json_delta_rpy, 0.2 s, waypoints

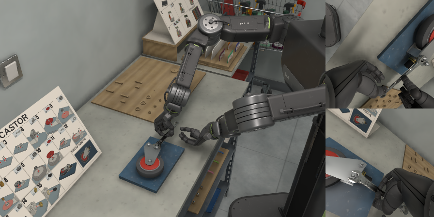R 568 -39 57, -20 24 -95, 70 -65 -31, 3, tips 14 27 90, 15 48 92, 6 37 53, -8 36 47, -18 35 43. L 503 -51 61, 77 -64 0, 0 0 100, 14, tips 12 -26 105, 20 -53 106, 5 -53 105, -8 -34 55, -18 -33 50. Base. Camera 709 924 938, -10 -79 -61, -99 13 0

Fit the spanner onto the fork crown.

{"right": {"position": {"x": 1.4, "y": 2.9, "z": -0.8}, "grip": 0.00, "thumb": {"thumb_x": 1.1, "thumb_y": 8.6, "thumb_z": -4.9}, "index": {"index_x": 1.1, "index_y": -6.3, "index_z": -2.6}, "middle": {"middle_x": 0.0, "middle_y": 0.0, "middle_z": -0.1}, "ring": {"ring_x": -0.1, "ring_y": 0.2, "ring_z": -0.1}, "little": {"little_x": 0.2, "little_y": 0.0, "little_z": 0.1}}, "left": {"position": {"x": -0.1, "y": 0.0, "z": 0.0}, "thumb": {"thumb_x": 0.0, "thumb_y": 0.6, "thumb_z": 0.1}, "index": {"index_x": 0.0, "index_y": 0.1, "index_z": 0.0}, "middle": {"middle_x": 0.0, "middle_y": -0.2, "middle_z": 0.1}, "ring": {"ring_x": -0.7, "ring_y": -0.1, "ring_z": 0.0}, "little": {"little_x": 0.1, "little_y": 0.0, "little_z": 0.8}}}
